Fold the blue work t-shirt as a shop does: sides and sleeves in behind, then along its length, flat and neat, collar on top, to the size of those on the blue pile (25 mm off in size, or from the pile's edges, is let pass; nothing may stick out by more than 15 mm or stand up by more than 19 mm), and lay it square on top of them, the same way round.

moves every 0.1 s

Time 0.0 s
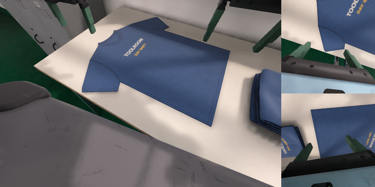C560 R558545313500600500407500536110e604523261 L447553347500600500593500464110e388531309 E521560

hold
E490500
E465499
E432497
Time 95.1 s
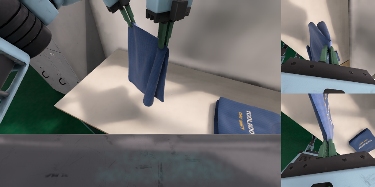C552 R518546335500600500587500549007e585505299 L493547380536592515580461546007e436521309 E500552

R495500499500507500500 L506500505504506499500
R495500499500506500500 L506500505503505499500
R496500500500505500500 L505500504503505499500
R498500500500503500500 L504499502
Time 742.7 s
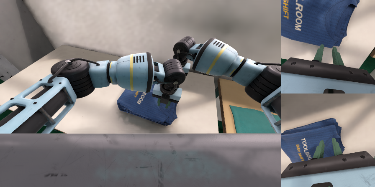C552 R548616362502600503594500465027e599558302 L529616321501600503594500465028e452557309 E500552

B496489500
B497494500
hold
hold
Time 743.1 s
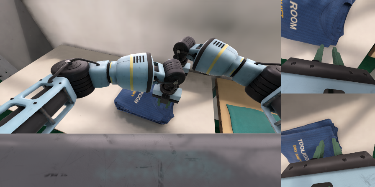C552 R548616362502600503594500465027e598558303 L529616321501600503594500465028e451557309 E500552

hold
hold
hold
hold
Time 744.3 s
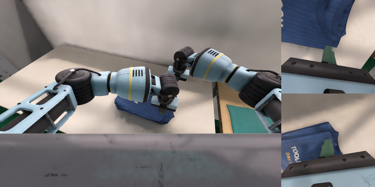C552 R551630364500600500594500465000e596564302 L530630317506600503594495465000e449565308 E500552

R501516501 L500516499
R500514500 L500514500
R500514500 L500514500
R500514500 L500514500
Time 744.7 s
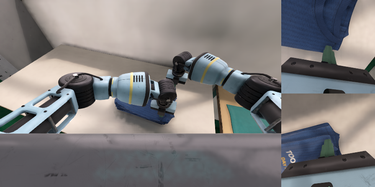C552 R552636365500600500594500465000e594567302 L530636317507600502594495465000e450568307 E500552

R500513500 L500513500
R500507500 L500508500
hold
hold
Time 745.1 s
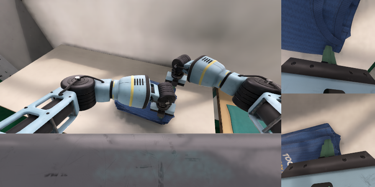C552 R552639365500600500594500465000e594569302 L530640317507600503594495465000e450570306 E500552

R500501500
L500501500
R500501500
R500501500
hold
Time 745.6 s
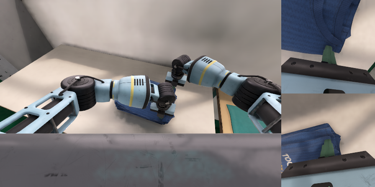C552 R552640365500600500594500465000e593569302 L530640317507600503594495465000e450570306 E500552

R500501500
R500501500
R500501500 L500501500
L501501500
R502501501 L503500500
R504501502 L506500501
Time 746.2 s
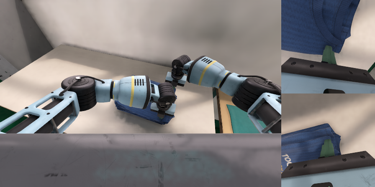C552 R552640365500600500594500466000e593569302 L530640317507600503593495465000e451570306 E500552

R505501503 L508500502
R506501503 L508500502
R506500503 L508500502
R506500503 L508501502
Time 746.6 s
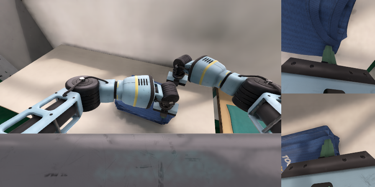C552 R554640366500600500594500466000e594569302 L533640318507600503594495465000e454570305 E500552

R505501503 L508500501
R505501503 L508500501
R505500503 L508500502
R505500503 L508500502
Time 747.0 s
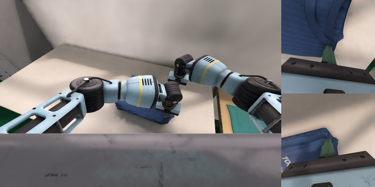C552 R556640367500600500594500466000e594569302 L536640318506600503594495465000e458570304 E500552

R505501503 L508500502
R505501503 L507501502
R505501503 L508500501
R504500503 L508500501
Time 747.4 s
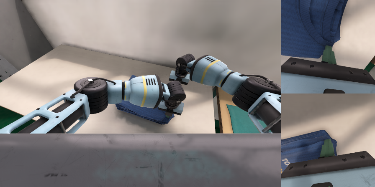C552 R558641368500600500594500466000e594569302 L540640319507600502594495465000e462570303 E500552

R503500502
hold
hold
hold
hold
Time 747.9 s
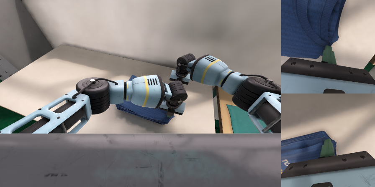C552 R559640369500600500594500465000e593569302 L541640319507600503594495465000e463570303 E500552

R500491500 L500491500501499500500
R500481500 L500481500
R500476500501500500500 L500477501
R498477499500500500515 L499478500500500500515
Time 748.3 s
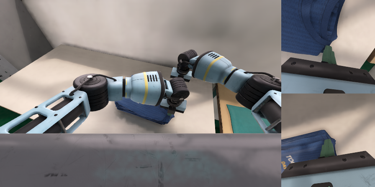C552 R559634369500600500594500465000e596566302 L541634319507600504594495466000e462567304 E500552

R495476499501500500500 L496476501
R491474499501500500521 L491474501499500501527
R489474498501500499500 L489473502
R489473497501500499513 L488473502499500501514
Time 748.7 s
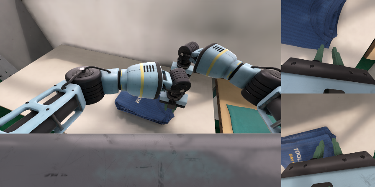C552 R556623368501600502594500465027e597561302 L538623319506600503594495466027e458561307 E500552

R489473497 L488474502
R490475498501500500500 L490475501
R493485498 L494485501500500501500
L498495500
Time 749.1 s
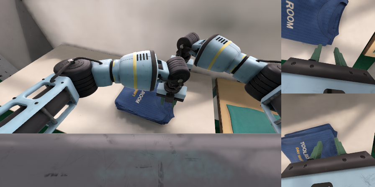C552 R552614367501600504594500465040e597557303 L534613320506600503594496466040e454556309 E500552

R501501500500500500500
hold
R500500500
hold
R499500500
L499500500
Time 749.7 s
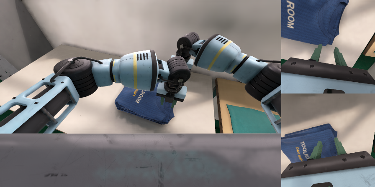C552 R552613367501600504594500465040e597557303 L534613320505600503594496466040e454556309 E500552

R499500500
hold
hold
hold
R500511500499500500486 L498511499499501500486
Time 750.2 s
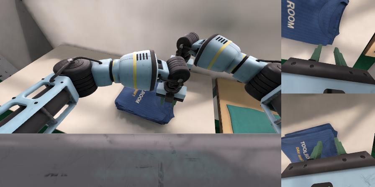C552 R552613367501600504594500465040e597557303 L534613320505600503594496466040e454556309 E500552

R500522499498500500473 L496523498499501500473
R500529498 L495529497500500499500
R500526498499499501481 L496526497501500499480
R500526498499500501500 L496526497500500499500
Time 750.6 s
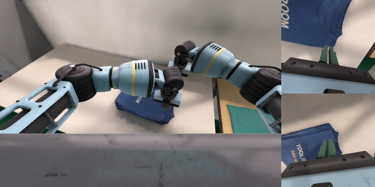C552 R552624366501600501594500466000e596562303 L532624319506600502594496465000e452561308 E500552

R500526498499500500500 L496526497500500499500
R500523499499500500500 L497523498
R500517500 L499517500
R500515500 L500515500
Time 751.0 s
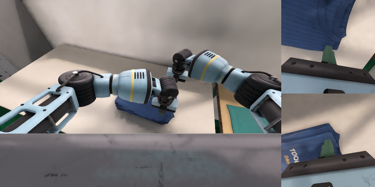C552 R552633366500600500594500466000e594566302 L531633318506600502594495465000e451566307 E500552

R500515500 L500515499
R500515500 L500515500
R500514500 L500514501
R500509500 L500508500
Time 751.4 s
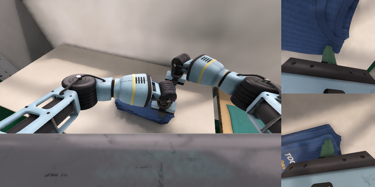C552 R551639366500600500594500466000e592569302 L531639318506600502594495465000e452569306 E500552

hold
hold
L500501500
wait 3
R500501500 L500501500
hold
hold
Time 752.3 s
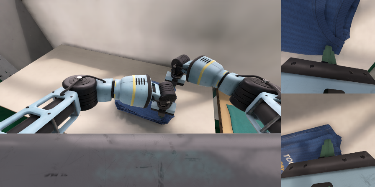C552 R552641366500600500594500466000e592569302 L531640318507600502594495465000e452570306 E500552

R500502500
hold
L501501500
hold
L500501500
L500501500
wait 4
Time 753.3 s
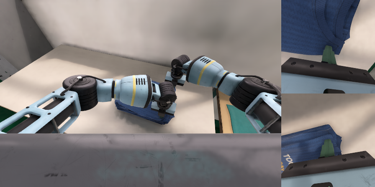C552 R552641366500600500594500466000e592569302 L531641318506600502594495465000e452570306 E500552

R501501500 L502501500
R503501501 L504501501
R504501502 L507501501
R505501502 L508500501
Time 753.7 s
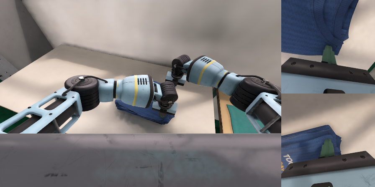C552 R552641366500600500594500466000e592569302 L533641318506600502594495465000e454570306 E500552

R506501502 L508501501
R506502502 L508501501
R506501502 L508500501
R506501503 L508500501
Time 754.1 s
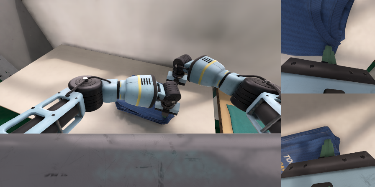C552 R554641367500600500594500466000e593569302 L535640319506600502594495465000e457570305 E500552

R506502503 L508501502
R505501503 L508501502
R506501502 L507501501
R506502502 L507501501
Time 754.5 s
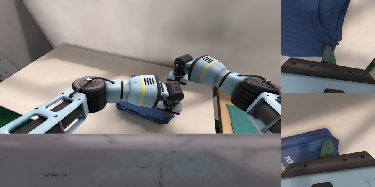C552 R556641368500600500594500466000e593569302 L538641319506600502594495465000e460570304 E500552

R505502502 L506500501
hold
hold
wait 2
L501501501
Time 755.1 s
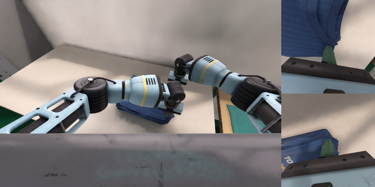C552 R556641368500600500594500466000e593569302 L539640319506600502594495465000e461570304 E500552

L501502501
R502502501
R502503501 L500502500
hold
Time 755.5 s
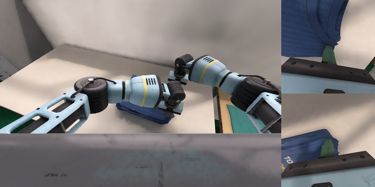C552 R556641368500600500594500466000e593569302 L540641320506600503594495465000e461570304 E500552

R502503500
L501502500
L501503500
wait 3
R503503501 L502502500
R504503502 L504502500
R504503502 L505502500
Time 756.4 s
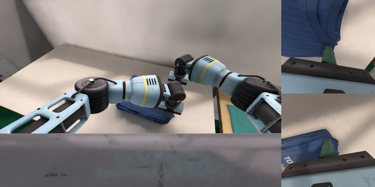C552 R557641368500600500594500466000e593569302 L540641320506600503594495465000e462570304 E500552

R505503502 L506502500
R505503502 L506502500
R505502503 L506502500
R505503503 L506502499
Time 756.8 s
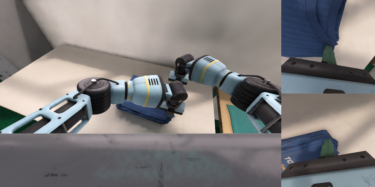C552 R558641369500600500594500466000e592569302 L542641320506600503594495465000e464570303 E500552

R505503502 L506502499
hold
hold
hold
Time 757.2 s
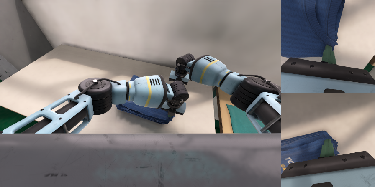C552 R558641369500600500594500466000e592569302 L543641319506600503594495465000e465570303 E500552

R503493501 L502492500500500499500
R503483501500501499500 L502482500
R501476501 L501476500500500499500
R499475500500500500514 L499476500500500499514
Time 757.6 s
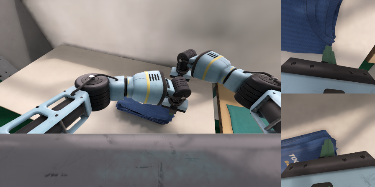C552 R558635369500600500594500465000e594566302 L543634319507600503594494465000e463567304 E500552

R495475498501500500500 L494475500500500500500
R493474497501500499520 L489475501499500501520
R492474497501500499500 L487474501
R491474497501500499514 L487473501500500501514
